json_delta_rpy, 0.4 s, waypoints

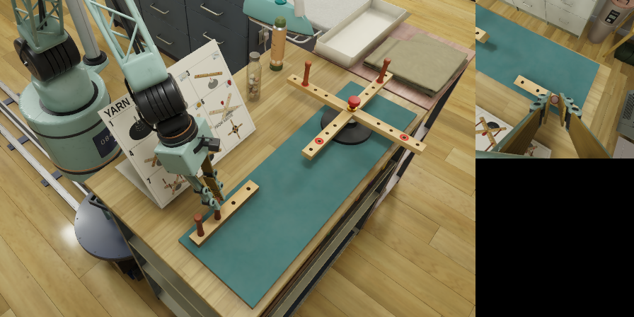R 682 -192 145, 31 1 -95, 3 -100 0, 19. Base. Camera 950 -652 995, -25 56 -79, 92 40 0

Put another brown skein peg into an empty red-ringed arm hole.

{"arm": {"position": {"x": 24.6, "y": 26.7, "z": 44.8}, "rotation": {"roll": 0.0, "pitch": -0.2, "yaw": 0.5}, "grip": 0.06}, "base": {"forward": -0.1, "left": 0.0, "turn_left": 0.0}}
